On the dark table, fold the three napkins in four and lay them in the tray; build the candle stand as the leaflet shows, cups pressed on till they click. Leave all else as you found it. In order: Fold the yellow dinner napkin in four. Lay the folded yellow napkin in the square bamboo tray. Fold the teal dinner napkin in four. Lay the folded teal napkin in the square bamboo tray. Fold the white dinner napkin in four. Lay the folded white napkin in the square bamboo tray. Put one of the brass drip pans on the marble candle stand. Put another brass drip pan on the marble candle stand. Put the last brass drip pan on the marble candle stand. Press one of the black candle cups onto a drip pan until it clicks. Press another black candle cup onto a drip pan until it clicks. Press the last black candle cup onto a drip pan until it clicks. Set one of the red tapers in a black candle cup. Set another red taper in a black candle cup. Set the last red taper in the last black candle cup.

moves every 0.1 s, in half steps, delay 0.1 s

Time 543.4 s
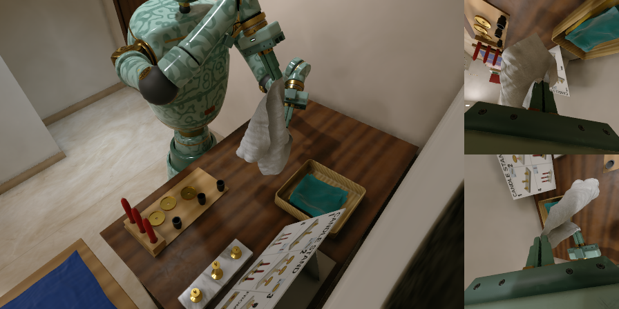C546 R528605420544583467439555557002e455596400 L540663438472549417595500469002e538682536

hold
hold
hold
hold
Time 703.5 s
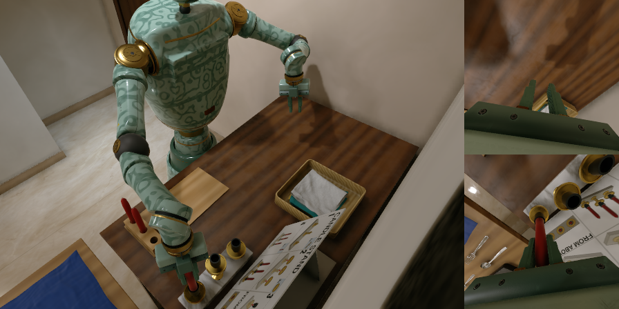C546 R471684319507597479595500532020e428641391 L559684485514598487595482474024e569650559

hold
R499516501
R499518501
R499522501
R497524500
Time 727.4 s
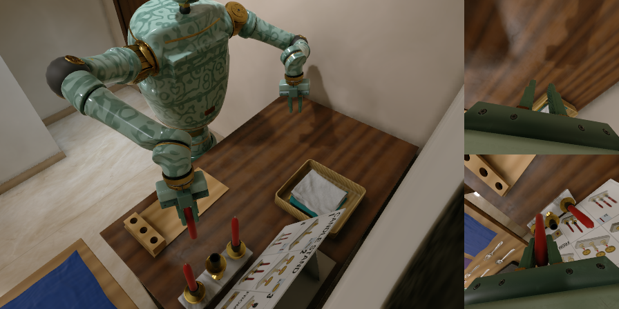C546 R471661345506598480595500531020e408586394 L559684485515598487595482474024e569651559

R556510457
R548516461
R535518468
R518520478499500499500
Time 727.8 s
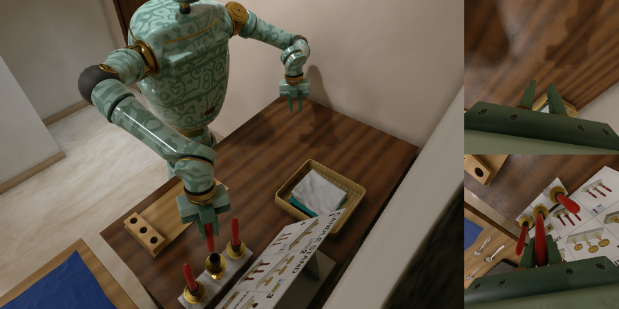C546 R483664336506598480595500531020e424590392 L559684485514598487595482474024e569651559

R506514489
hold
hold
hold
hold
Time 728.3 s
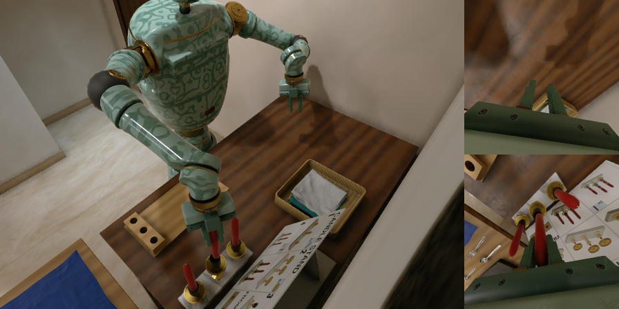C546 R485666334507598479595500531020e428594391 L559684485514598487595483474024e569651559

R496502498
R493504498
R493506498
R493506498
hold
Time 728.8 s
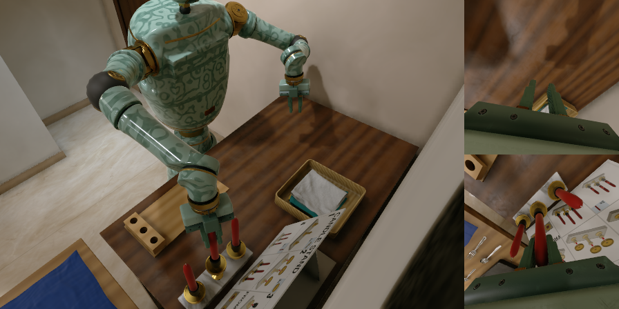C546 R484667334507598479595500531020e428594391 L559684485514598487595483474024e569651559

hold
hold
R499500501
R499502501
R499502501
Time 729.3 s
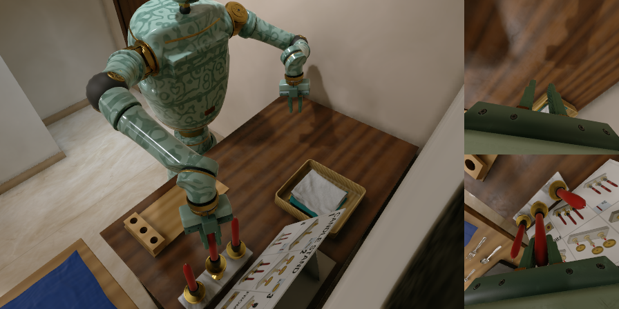C546 R484668334507598479595500531020e427594391 L559684485514598487595483474024e569651559

hold
hold
R500500500
hold
R500500500
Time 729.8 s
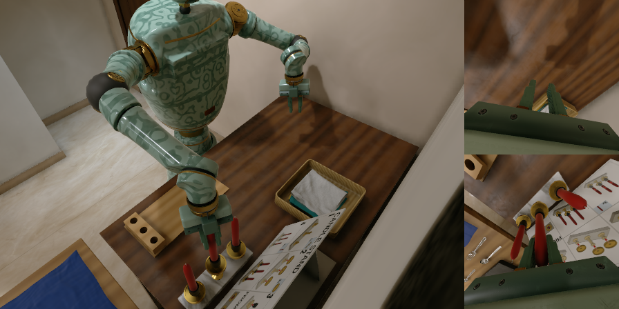C546 R484668334507598479595500531020e427595391 L559684485514598487595483474024e569651559

R499502501
R500504503
R499506501
R500508500
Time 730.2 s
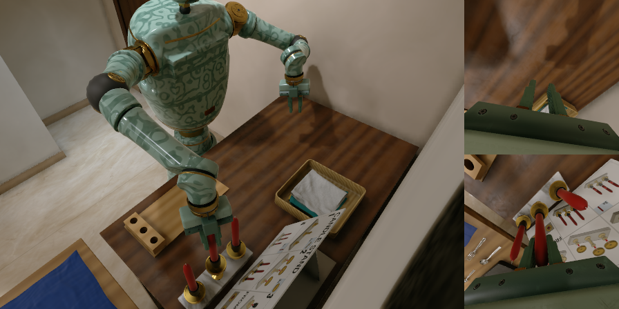C546 R484669334507598479595500531020e428595391 L559684485514598487595483474024e569651559

R500510500
R499510501
R499508501
hold
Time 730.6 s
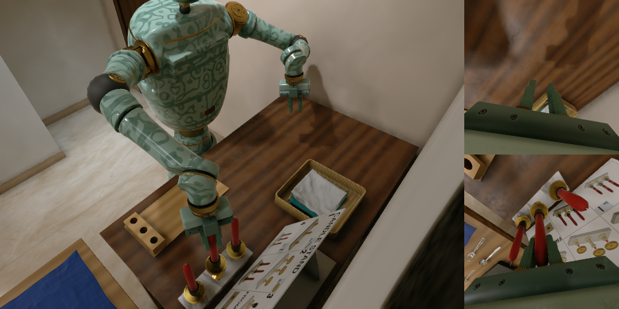C546 R484670334507597478595500531020e428595390 L559684485514598487595482474024e569651559

hold
R497508500
R497510500
R497514500
R499516501
R499518501
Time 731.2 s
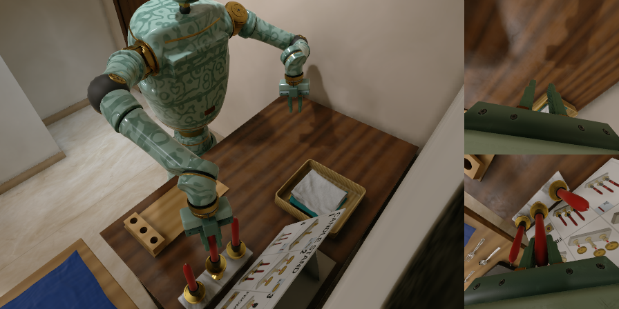C546 R484671334507597479595500531020e428596390 L559684485514598487595482474024e569651559

R497518500
R497518500
R497518500
R499520501
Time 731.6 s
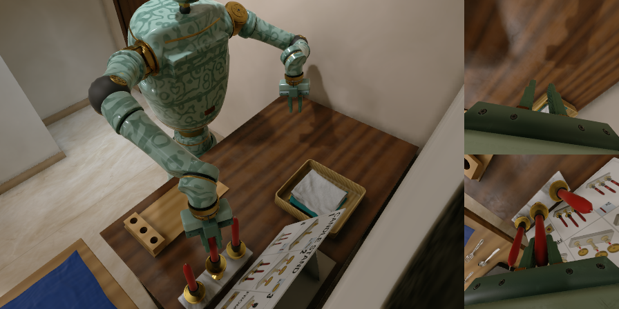C546 R484673334507597479595500531020e428597390 L559684485514598487595483474024e569651559

R499520501
R497518500
R497518500
R497518500
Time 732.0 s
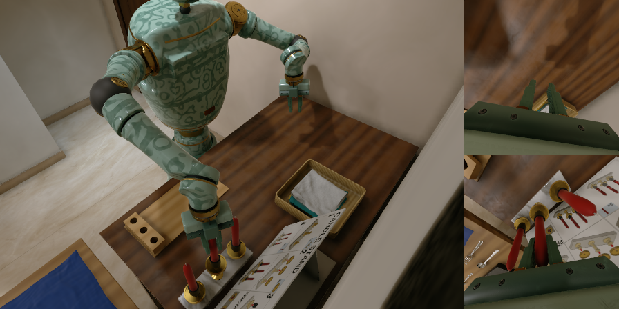C546 R484674334507597479595500531020e429598390 L559684485514598487595482474024e569651559

R497520500
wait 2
R497514500
R497510500
R497504500
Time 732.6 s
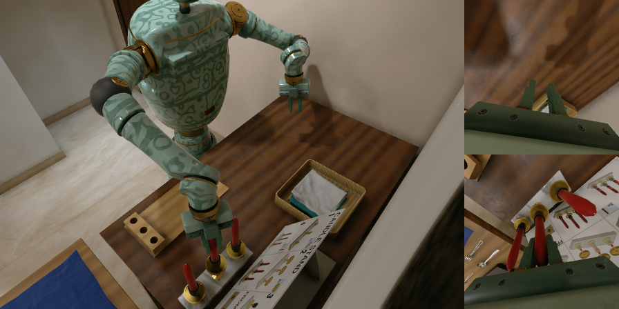C546 R484674334507597478595500531020e429598390 L559684485514598487595483474024e569651559

R497500500501500499518
hold
hold
hold
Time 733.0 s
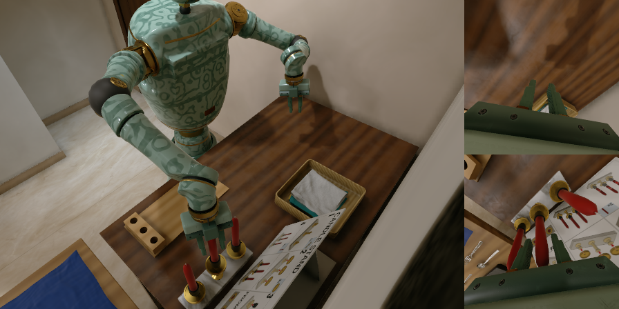C546 R484675334508598479595499531038e428598390 L559684485514598487595483474024e569651559

hold
hold
R498488504
R497476508
R492458518
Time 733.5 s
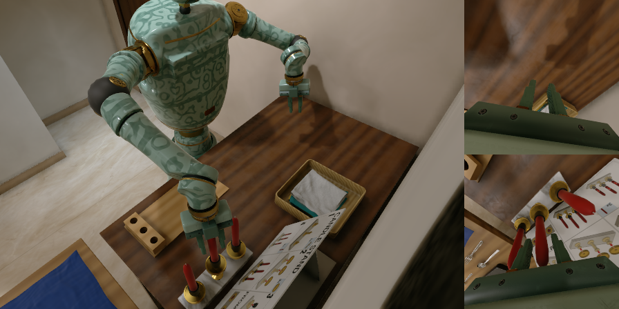C546 R484673334508598479595499531038e428597390 L559684485514598487595483474024e569651559

R487446531e464464508
R482448543e457462509
R476458551501500501507e451464512
R468470557
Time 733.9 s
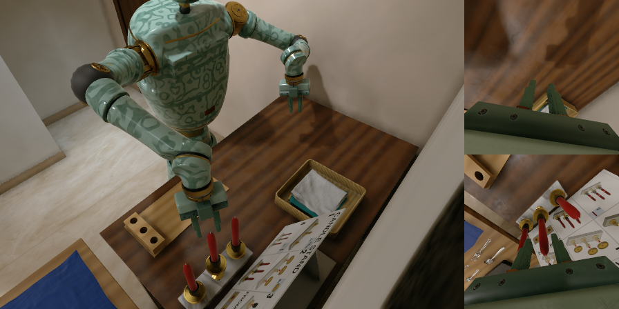C546 R481663341508597479595499531039e421590392 L559684485514598487595483474024e569651559

R460480560501500501506
R455488560500500500500
R452494560500500500506
R450498561
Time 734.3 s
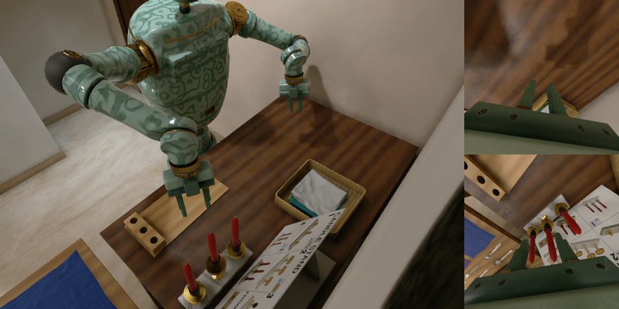C546 R472659354508597479595499531057e408584395 L559684485514598487595483474024e569651559

R449500560501500501505
R451500559
R449502557501500501506e438514516
R449504554e438522516
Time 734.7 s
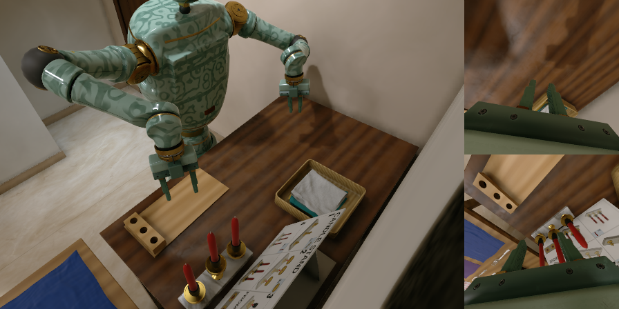C546 R462659367508597479595499532068e394583399 L559684485514598487595483474024e569651559

R451504550e443522517
R463504537e458518514
R476504524e474514507
R488502511
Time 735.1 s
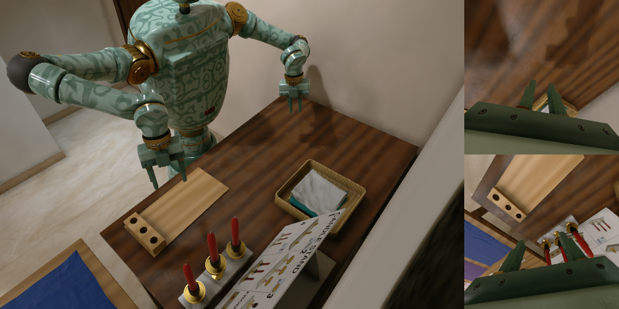C546 R453660376508597479595499532068e381587402 L559684485514598487595483474024e569651559

R496500504500500503503
hold
R500500500500500500500
hold
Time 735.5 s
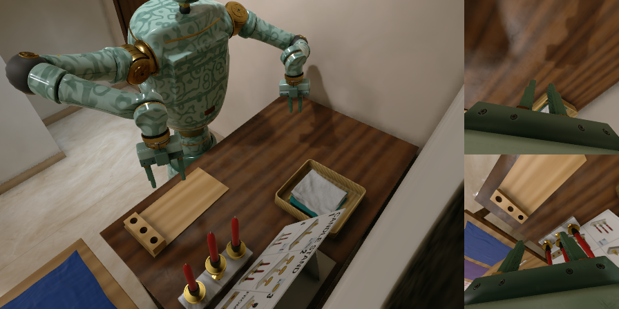C546 R452660377507598479595500532071e380588402 L559684485514598487595483474024e569651559

hold
hold
hold
hold
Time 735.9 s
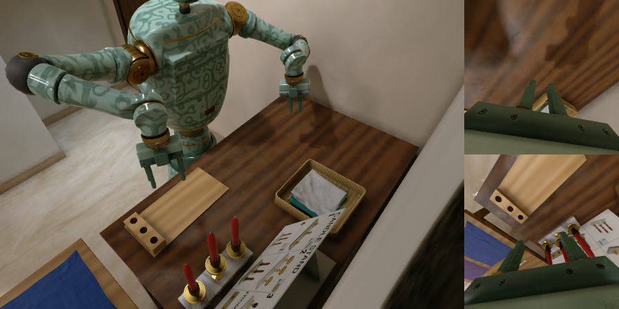C546 R452660377507598479595500532071e380588402 L559684485514598487595483474024e569651559

hold
hold
hold
hold
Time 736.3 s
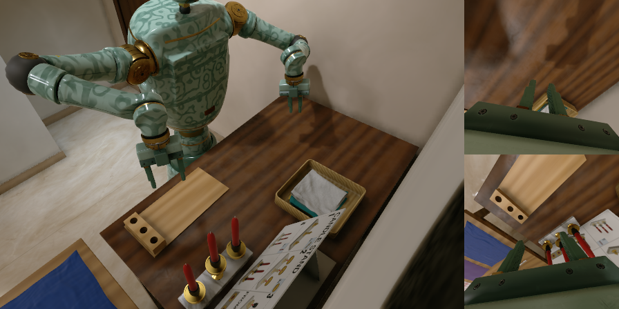C546 R452660377507598479595500532071e380588402 L559684485514598487595483474024e569651559

done
